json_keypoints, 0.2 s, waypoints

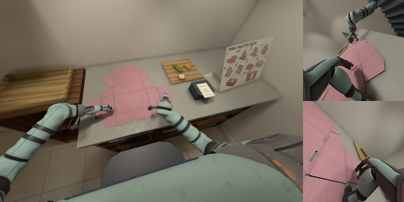R 436 -201 805, 21 -12 -97, 84 -49 24, 29, tips 13 11 90, 13 68 91, 5 37 62. L 428 188 823, 7 -23 -97, -25 94 -24, 81, tips 13 10 103, 18 -89 104, 3 -90 105. Base. Head -14 53. Camera 106 -17 1397, 51 -15 -85, -25 -97 2
{"right": {"points": [410.9, -186.5, 921.1, 415.4, -189.1, 798.8, 456.4, -212.8, 810.5], "thumb": [12.8, 10.8, 90.5], "index": [12.9, 67.9, 91.1], "middle": [5.3, 36.5, 62.2]}, "left": {"points": [419.5, 216.2, 939.4, 415.3, 235.4, 810.8, 440.5, 141.1, 835.2], "thumb": [13.0, 10.2, 102.9], "index": [17.8, -89.0, 104.3], "middle": [3.4, -89.5, 105.4]}, "base": [0.0, 0.0, 0.000], "head": [-0.250, 0.929]}

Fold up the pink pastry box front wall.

{"right": {"points": [408.9, -187.8, 928.7, 413.6, -190.0, 806.3, 455.2, -213.7, 818.3], "thumb": [12.8, 10.4, 89.6], "index": [13.1, 67.8, 91.1], "middle": [5.3, 35.7, 62.3]}, "left": {"points": [417.1, 215.6, 950.8, 412.9, 234.8, 822.1, 438.1, 140.5, 846.6], "thumb": [12.7, 10.3, 103.3], "middle": [3.7, -89.8, 105.4]}, "head": [-0.241, 0.927]}
